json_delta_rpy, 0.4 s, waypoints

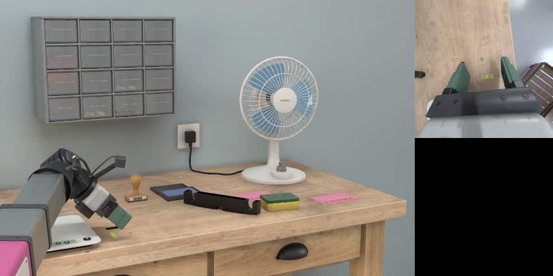R 771 148 931, 52 -48 -71, -69 -73 0, 63. Camera -470 -500 1373, 93 32 -18, 32 -95 0

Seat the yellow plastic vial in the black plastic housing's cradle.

{"arm": {"position": {"x": -3.6, "y": 3.7, "z": -23.5}, "rotation": {"roll": 0.0, "pitch": 0.5, "yaw": -0.7}, "grip": 0.61}}
